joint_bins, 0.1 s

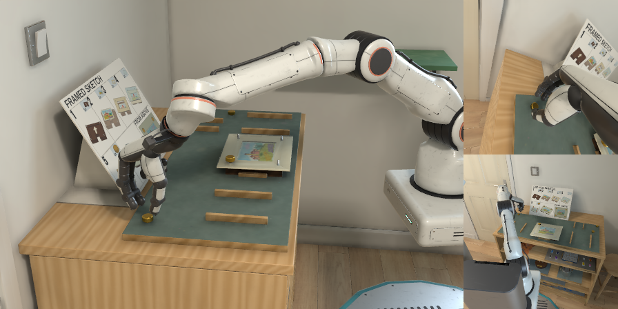R joints -22 50 52 -58 77 53, 829 195 67, 0 -1 -100, 76 -66 1, 33, tips 22 39 177, 33 93 178, 9 93 178, -14 57 94, -31 55 85. Torso joints 380. Base. Camera 709 1332 664, -6 -92 -39, -100 7 -1

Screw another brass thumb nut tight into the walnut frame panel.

128 127 132 129 124 131 61 128 128 128 128 128 128 128 128 128 128 128 128 128 128 128 128 128 128 128
